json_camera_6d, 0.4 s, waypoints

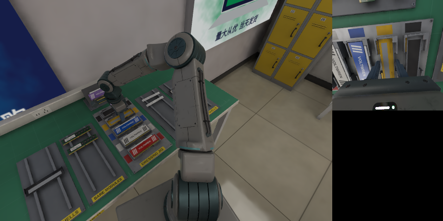R -236 28 838, -1 65 76, -64 -58 50, 43. Base. Camera 674, 0 -65 -76
{"arm": {"position": [-0.236, 0.028, 0.838], "rotation": [-0.768, 0.482, -0.421, -0.640, -0.584, 0.499], "gripper": 0.043}, "base": [0.000, 0.000, 0.000]}

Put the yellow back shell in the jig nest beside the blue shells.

{"arm": {"position": [-0.235, 0.017, 0.825], "rotation": [-0.769, 0.481, -0.421, -0.640, -0.585, 0.499], "gripper": 0.049}, "base": [0.000, 0.000, 0.000]}
